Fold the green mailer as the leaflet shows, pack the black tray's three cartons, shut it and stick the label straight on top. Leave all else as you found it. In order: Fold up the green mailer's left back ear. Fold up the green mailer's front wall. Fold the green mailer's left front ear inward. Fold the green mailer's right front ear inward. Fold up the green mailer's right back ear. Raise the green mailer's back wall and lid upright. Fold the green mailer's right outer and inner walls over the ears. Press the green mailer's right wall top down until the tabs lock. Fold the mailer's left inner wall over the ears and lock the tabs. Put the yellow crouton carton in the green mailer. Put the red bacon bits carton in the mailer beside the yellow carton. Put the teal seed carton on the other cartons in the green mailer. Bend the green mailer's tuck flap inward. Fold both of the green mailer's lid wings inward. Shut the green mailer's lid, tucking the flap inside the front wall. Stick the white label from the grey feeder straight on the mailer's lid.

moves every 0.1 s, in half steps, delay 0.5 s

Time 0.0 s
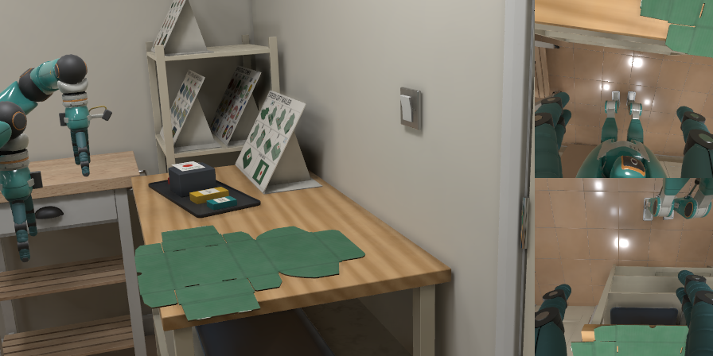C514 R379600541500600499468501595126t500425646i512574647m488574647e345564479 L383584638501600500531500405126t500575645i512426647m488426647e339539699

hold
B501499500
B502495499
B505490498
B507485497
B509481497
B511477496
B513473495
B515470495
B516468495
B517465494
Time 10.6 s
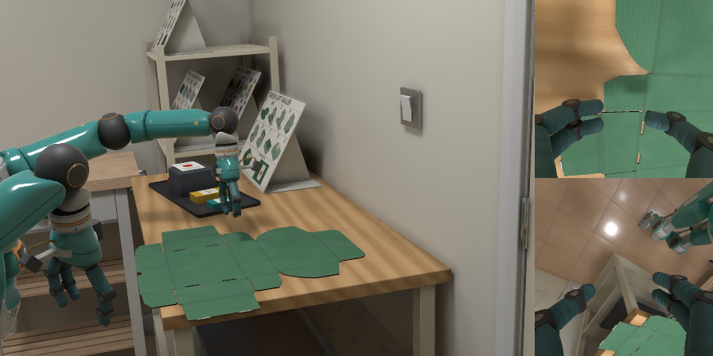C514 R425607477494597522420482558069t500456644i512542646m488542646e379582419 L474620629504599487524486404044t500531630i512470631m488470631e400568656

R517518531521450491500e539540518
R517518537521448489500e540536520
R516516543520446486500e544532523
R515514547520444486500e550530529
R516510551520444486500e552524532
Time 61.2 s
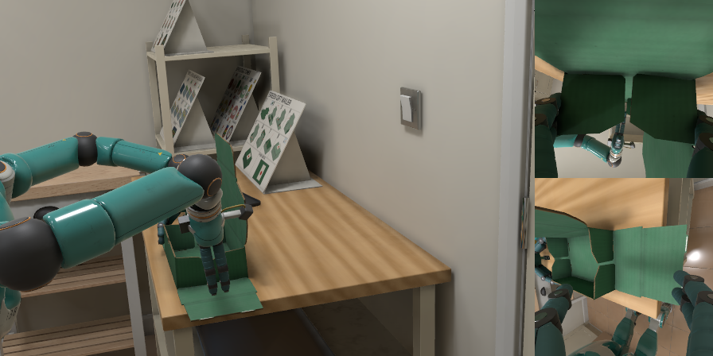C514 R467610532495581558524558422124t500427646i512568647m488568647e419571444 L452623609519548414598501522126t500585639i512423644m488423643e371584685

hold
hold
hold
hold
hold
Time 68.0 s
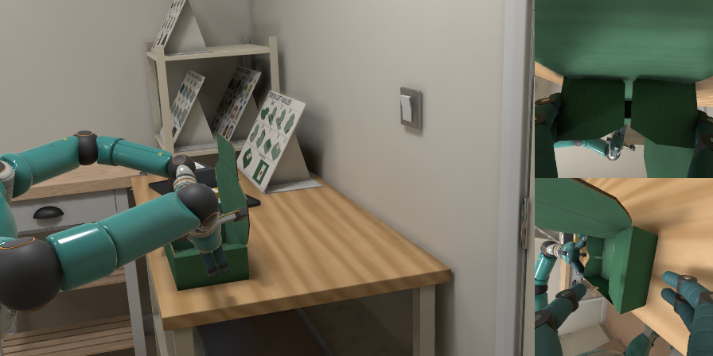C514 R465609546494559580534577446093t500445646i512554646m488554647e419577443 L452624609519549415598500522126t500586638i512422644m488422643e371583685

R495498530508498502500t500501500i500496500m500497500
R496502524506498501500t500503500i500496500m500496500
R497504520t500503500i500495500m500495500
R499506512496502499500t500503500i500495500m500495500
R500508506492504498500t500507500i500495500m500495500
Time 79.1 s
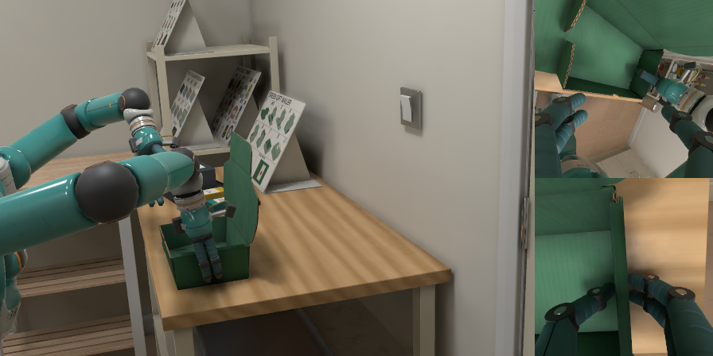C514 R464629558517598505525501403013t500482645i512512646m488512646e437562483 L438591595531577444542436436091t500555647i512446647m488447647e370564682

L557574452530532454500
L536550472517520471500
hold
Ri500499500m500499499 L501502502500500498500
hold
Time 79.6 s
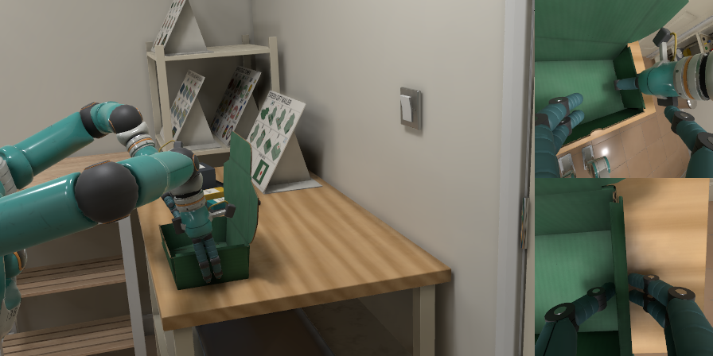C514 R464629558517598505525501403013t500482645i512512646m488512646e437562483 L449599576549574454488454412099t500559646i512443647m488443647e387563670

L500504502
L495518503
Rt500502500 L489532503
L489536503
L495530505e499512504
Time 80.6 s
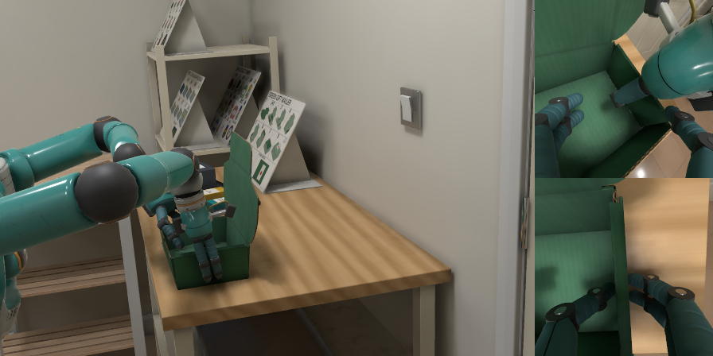C514 R464629558517598505525501403013t500482645i512512646m488513646e437562483 L455614569558569456465472411099t500559646i512443647m488443647e394572665

L506532508t500489502
L504530507t500485503
Lt500482504
Lt500479504
Lt500476504
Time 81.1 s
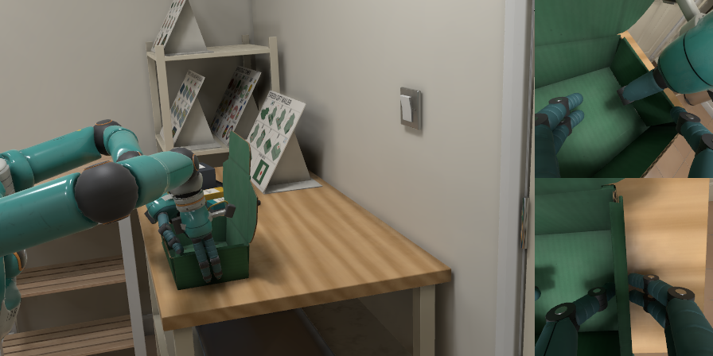C514 R464629558517598505525501403012t500483645i512512646m488512646e437562483 L456618571558567453465469412107t500567644i512443647m488443647e392574667

L503528505t500474504
L504534507t500473504
L505542512t500471504
L504548516t500469504
L506552516t500466503
L505552514t500463503
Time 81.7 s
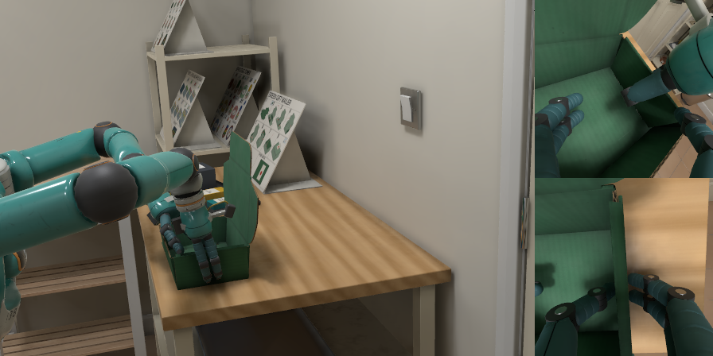C514 R464629558517598505525501403012t500483645i512512646m488512646e437562483 L456618571557566451464466413110t500570643i512443647m488443647e392575668

L505550514t500460503
Lt500458502
Ri500498500 Lt500456502
Lt500454501
Rm500499500 L506554516t500454501
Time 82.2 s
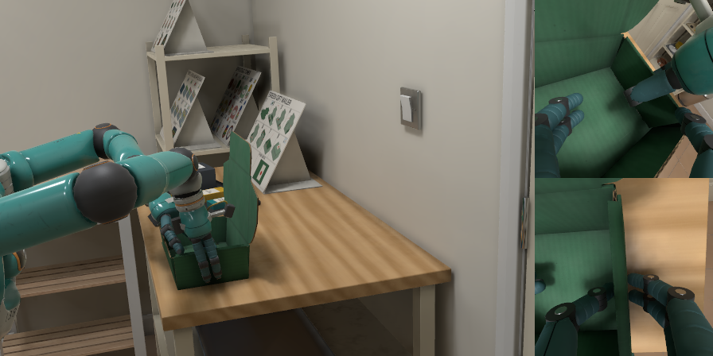C514 R464628558517598505525501403012t500483645i512512646m488512646e437562483 L457619572557564449464464414112t500571643i512443647m488443647e391577669

L506560518
Lt500454500
R504502501500500502500t500503499m500499499
L506558518t500453500
hold
L504554516
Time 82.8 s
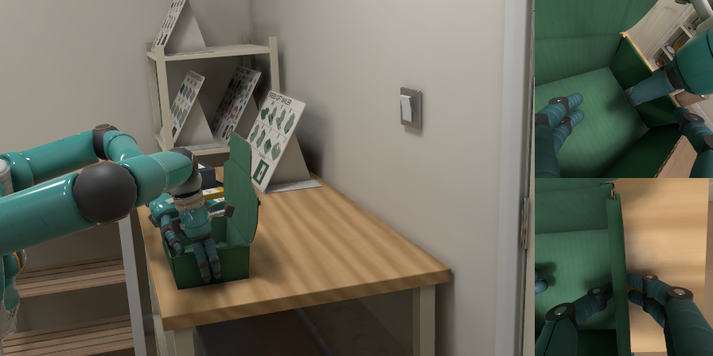C514 R464628558517598505525501403012t500482645i512511646m488512646e437562483 L457619572557563448464462415110t500570643i512443647m488443647e391577670

L500540508
L496522499t500453499
L493504496t500455499
L492488500e514466477
L494472507t500467498e503458486
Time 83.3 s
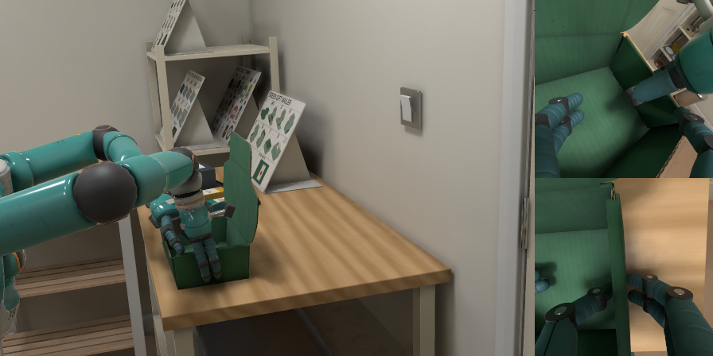C514 R464628558516599505525501403012t500482645i512511646m488512646e438562483 L457620572557563447464461415111t500570643i512443647m488443647e390578670

Re500496502 L496460509t500478498e498460491
Ri500498499 L497468503t500493500
Ri500497499 L496488499t500521502
Rt500502500 Lt500528502
Lt500525500
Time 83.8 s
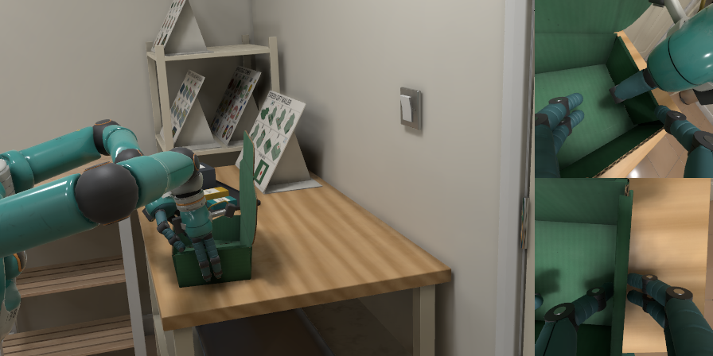C514 R464628558516599505525501403013t500481645i512511646m488511646e438563483 L454616569557566451464466413087t500547645i512442647m488442646e392574668

Lt500515499
hold
hold
hold
L493496494501498494500t500494500i500503500m500503500
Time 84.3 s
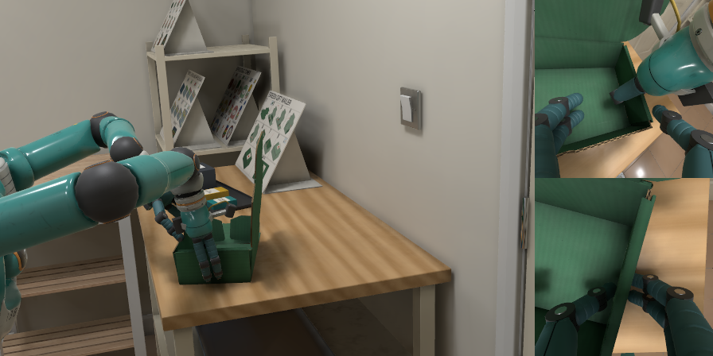C514 R464628558516599505525501403012t500483645i512512646m488511645e437562483 L453610571557569455465471411089t500549646i512442647m488442646e391568667

Rt500507497i500493497m500495499 L486490488503498486500t500491500i500505500m500505500
Rt500515494i500487495m500490497 L484488484506498485500t500493500i500505500m500505500
Rt500520490i500482492m500486494 L484488484506496485500t500498500i500505500m500505500
Ri500482492 L484490484504496483500i500505500m500505500
Rt500518491i500483492m500488494 L484492482504498483500i500505500m500505500
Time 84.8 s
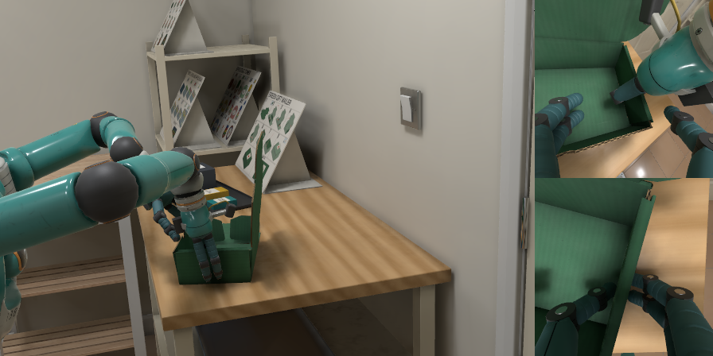C514 R464628558516599505525501403012t500483645i512512646m488511645e437562483 L453610571558568456465472411099t500559645i512443647m488443646e392568667

Rt500518492 L484494482504498484500t500498500i500505500m500506500
L484494480503498486500t500497500i500505500m500505500
L486496480505498487500t500496500i500505500m500505500e516490477
L486496480505498487500t500496500i500505500m500505500e518492469
L487494478503496486500i500505500m500505500
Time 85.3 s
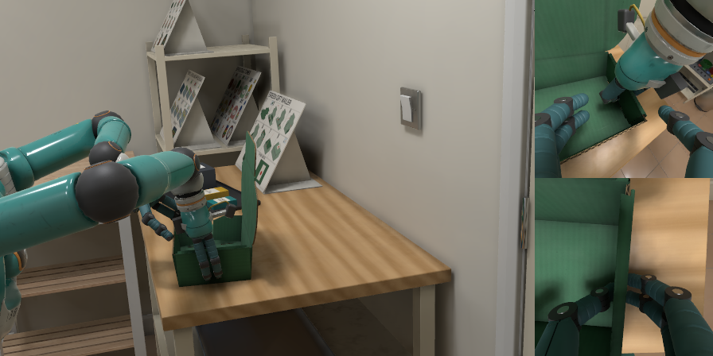C514 R464629558516599505525501403004t500487644i512509646m488506644e437562483 L449606566569561460464481409084t500552645i512450646m488450646e394567664

L487496476503496486500t500497500i500505500m500505500
L489496477504498484500t500496500i500505500m500505500
L487498476504498484500t500495500i500505500m500505500
L489498477503498486500t500495500i500505500m500505500
L491498477505498487500t500495500i500505500m500505500
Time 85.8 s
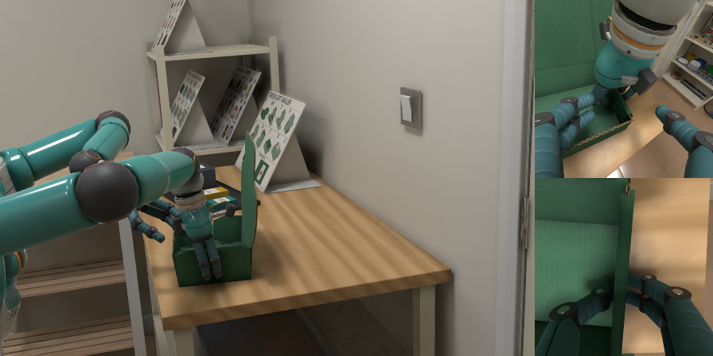C514 R464629558516599505525500403004t500487644i512509646m488506644e437562483 L445605561577552464464490407073t500547645i512457646m488458646e398566658

L494500484t500495500i500505500m500505500
Lt500495500i500505500m500505500
Lt500495500i500505500m500505500
Lt500495500i500505500m500505500
Lt500495500i500505500m500505500
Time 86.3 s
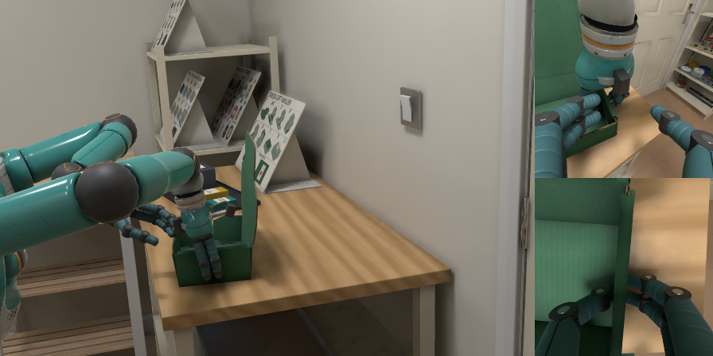C514 R464629558516599505525500403004t500487644i512509646m488506644e437562483 L442603555584543468465498406059t500541645i512464646m488465646e404567648

Lt500495500i500505500m500505500
Lt500495500i500505500m500505500
Lt500495500i500505500m500505500
Lt500495500i500505500m500505500
Lt500495500i500505500m500505500
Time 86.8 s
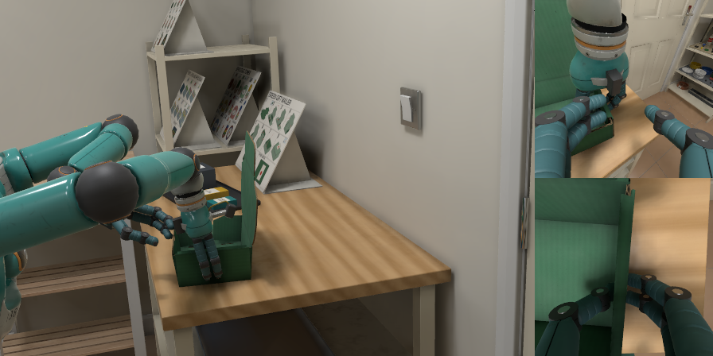C514 R464629558516599505525501403004t500487644i512509646m488506644e437562483 L442603553585541468466499406045t500534645i512471647m488472646e406567645

Lt500495500i500505500m500505500
Lt500495500i500505500m500505500
Lt500495500i500505500m500505500
Lt500495500i500505500m500505500
Lt500495500i500505500m500505500
